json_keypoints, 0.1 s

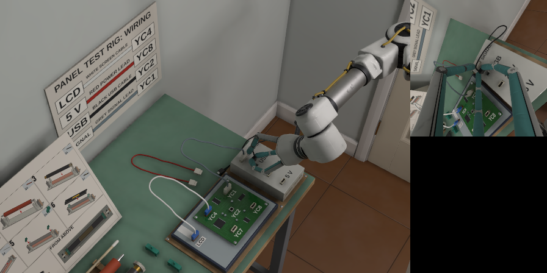R 520 -213 89, 66 -14 -74, -72 15 -68, 15, tips 0 -15 200, 12 7 199, -11 6 200. Base. Camera 172 761 1437, 29 -56 -78, -89 -46 0
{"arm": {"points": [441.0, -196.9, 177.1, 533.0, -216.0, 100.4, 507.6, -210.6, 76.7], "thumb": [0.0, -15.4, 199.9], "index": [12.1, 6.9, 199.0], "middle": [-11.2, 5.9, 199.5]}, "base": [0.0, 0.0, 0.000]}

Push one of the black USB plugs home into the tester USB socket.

{"arm": {"points": [445.2, -186.2, 183.9, 522.9, -208.3, 94.6, 506.3, -208.4, 82.5], "thumb": [0.0, -15.3, 199.9], "index": [6.6, 6.3, 197.3], "middle": [-5.3, 5.4, 197.8]}}
